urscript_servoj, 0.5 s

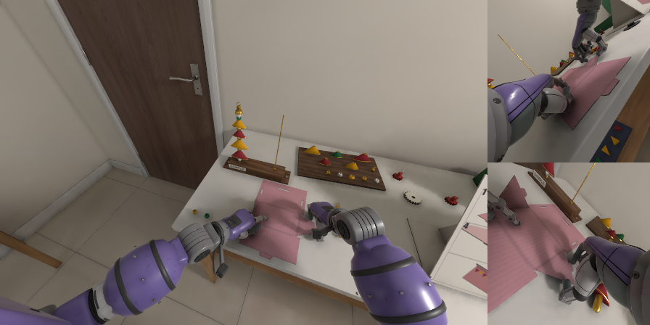R joints 33 21 -23 104 17 -70 13, 483 -134 1, -4 -1 -100, 96 27 -4, 22, tips 16 21 107, 17 72 107, 6 44 70, -10 40 62. L joints 22 32 -36 108 18 -29 9, 433 62 -15, 30 -21 -93, -76 53 -37, 0, tips 33 -78 94, 29 -111 121, 5 -40 64, -10 -38 59. Torso joints 455. Base. Camera 155 19 565, 70 17 -69, 23 -97 0
servoj([0.5814, 0.3741, -0.4095, 1.8160, 0.2973, -1.2220, 0.2183]) # right
rq_move(197) # right
set_thumb([0.016, 0.021, 0.107]) # right
set_index([0.017, 0.072, 0.107]) # right
set_middle([0.006, 0.044, 0.070]) # right
set_ring([-0.010, 0.040, 0.062]) # right
servoj([0.3832, 0.5613, -0.6211, 1.8889, 0.3075, -0.5094, 0.1564]) # left
rq_move(255) # left
set_thumb([0.033, -0.078, 0.094]) # left
set_index([0.029, -0.111, 0.121]) # left
set_middle([0.005, -0.040, 0.064]) # left
set_ring([-0.010, -0.038, 0.059]) # left
set_torso([0.455])
set_base([0.000, 0.000, 0.0000])

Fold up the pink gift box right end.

servoj([0.7754, 0.2700, -0.4382, 1.7250, 0.2938, -1.5986, 0.3218]) # right
rq_move(236) # right
set_thumb([0.016, 0.025, 0.105]) # right
set_index([0.018, 0.065, 0.106]) # right
set_middle([0.006, 0.044, 0.065]) # right
set_ring([-0.010, 0.042, 0.057]) # right
servoj([0.3898, 0.5594, -0.6275, 1.8818, 0.3077, -0.5339, 0.1546]) # left
set_thumb([0.033, -0.077, 0.094]) # left
set_index([0.028, -0.099, 0.125]) # left
set_base([0.000, 0.000, -0.0001])
